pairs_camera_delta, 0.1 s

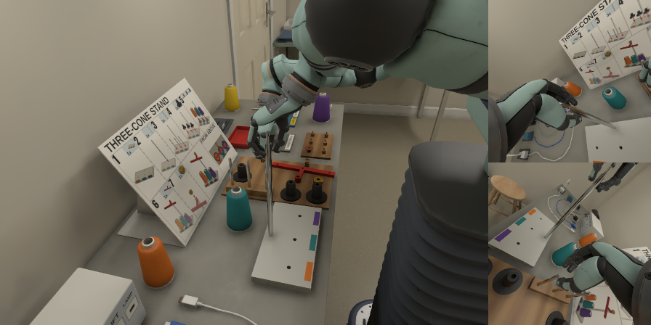R 56 -25 827, 6 83 55, -52 50 -70, 20, tips 12 23 104, 20 55 105, 6 56 105. L 49 -26 626, 7 82 57, 98 -16 11, 16, tips 12 -25 104, 20 -54 105, 5 -54 105. Base. Camera 587, -7 -83 -55

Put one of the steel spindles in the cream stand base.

R: position x=+0 y=+0 z=+0 grip=+1 thumb thumb_x=+0 thumb_y=+0 thumb_z=+0 index index_x=+0 index_y=+0 index_z=+0 middle middle_x=+0 middle_y=+0 middle_z=+0 | L: position x=-1 y=-1 z=+0 rotation rx=-2.4 ry=-16.5 rz=-10.7 grip=+1 thumb thumb_x=+0 thumb_y=+0 thumb_z=+0 index index_x=+0 index_y=+0 index_z=+0 middle middle_x=+0 middle_y=+1 middle_z=+0 | base forward=+0 left=+0 turn_left=+0.0
